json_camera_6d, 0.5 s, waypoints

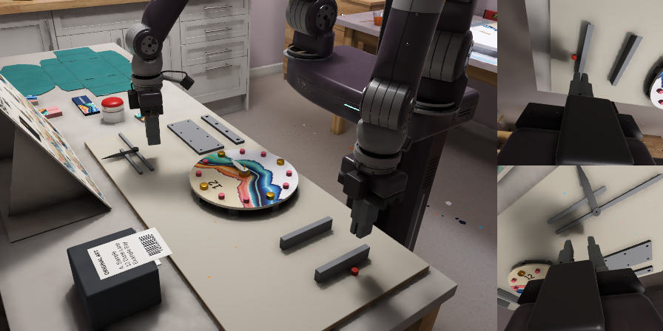R -226 -70 1048, -2 86 51, -28 -49 82, 30. L 190 104 745, -4 86 51, -56 -44 70, 3. Base. Camera 562, 3 -86 -51
{"right": {"position": [-0.226, -0.070, 1.048], "rotation": [-0.959, 0.124, -0.256, -0.283, -0.492, 0.823], "gripper": 0.030}, "left": {"position": [0.190, 0.104, 0.745], "rotation": [-0.824, 0.261, -0.502, -0.565, -0.436, 0.701], "gripper": 0.003}, "base": [0.000, 0.000, 0.000]}

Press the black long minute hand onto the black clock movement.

{"right": {"position": [-0.279, -0.068, 1.079], "rotation": [-0.828, 0.264, -0.494, -0.559, -0.440, 0.702], "gripper": 0.030}, "left": {"position": [0.190, 0.104, 0.745], "rotation": [-0.824, 0.262, -0.502, -0.565, -0.436, 0.701], "gripper": 0.006}, "base": [0.000, 0.000, 0.000]}
